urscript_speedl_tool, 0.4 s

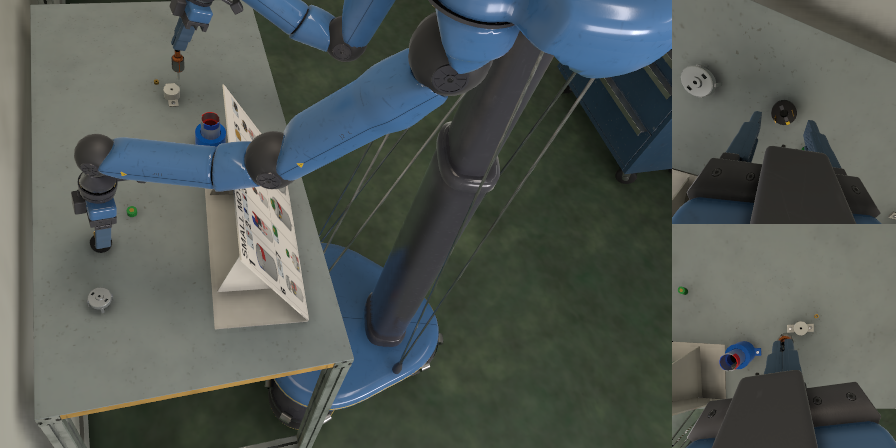R -194 995 1158, -32 94 -13, -39 -1 92, 4. L -301 1135 732, -11 99 -4, -40 0 92, 62. Base. Camera 1198, 13 81 57, 99 -16 0

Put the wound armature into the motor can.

speedl(in_tool([-0.028, -0.225, -0.066, 0.17, -0.01, -0.44]), a=5) # right
rq_move(255) # right
speedl(in_tool([0.000, 0.000, 0.000, 0.00, 0.00, 0.00]), a=5) # left
rq_move(87) # left
set_base([0.000, 0.000, 0.000])
